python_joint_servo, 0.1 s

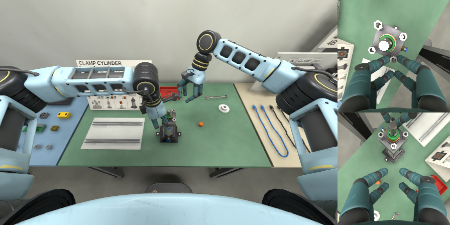R joints 87 29 -82 79 107 -94 6, 493 -82 230, -24 25 -94, 71 70 0, 23, tips 19 -19 131, 19 19 131, -19 19 131, -19 -19 131. L joints 93 33 -92 117 -90 83 -73, 382 41 199, 3 -8 -100, -93 -38 0, 11, tips 19 13 131, 19 -14 130, -19 -6 129, -19 9 128. Torso joints 777. Base. Head 0 54. Camera 127 0 617, 58 0 -81, 0 -100 0
right.servo_j([1.527, 0.513, -1.436, 1.373, 1.862, -1.635, 0.108])
right.gripper.move(0.023)
right.move_thumb(0.019, -0.019, 0.131)
right.move_index(0.019, 0.019, 0.131)
right.move_middle(-0.019, 0.019, 0.131)
right.move_ring(-0.019, -0.019, 0.131)
left.servo_j([1.621, 0.568, -1.607, 2.049, -1.564, 1.457, -1.272])
left.gripper.move(0.011)
left.move_thumb(0.019, 0.013, 0.131)
left.move_index(0.019, -0.014, 0.130)
left.move_middle(-0.019, -0.006, 0.129)
left.move_ring(-0.019, 0.009, 0.128)
torso.move(0.777)
base.move(0.000, 0.000, 0.000)
head.move(0.000, 0.948)

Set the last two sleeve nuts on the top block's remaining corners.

right.move_ring(-0.019, -0.018, 0.130)
left.servo_j([1.621, 0.567, -1.607, 2.049, -1.564, 1.457, -1.272])
left.gripper.move(0.022)
left.move_thumb(0.019, 0.019, 0.131)
left.move_index(0.019, -0.020, 0.130)
left.move_middle(-0.019, -0.016, 0.130)
left.move_ring(-0.019, 0.016, 0.130)
